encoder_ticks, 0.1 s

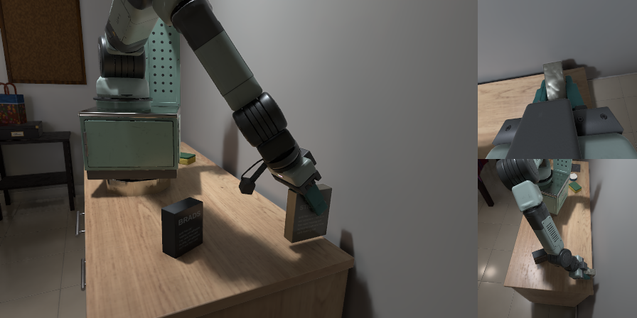R joints -18 64 26 89 34 26 -110, 396 407 94, -18 59 -79, 95 30 0, 33. Camera 949 155 335, -95 16 -25, 16 99 4
1845,2773,2343,3062,2436,2340,801,33

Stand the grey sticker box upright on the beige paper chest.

1839,2787,2345,3053,2435,2333,801,32
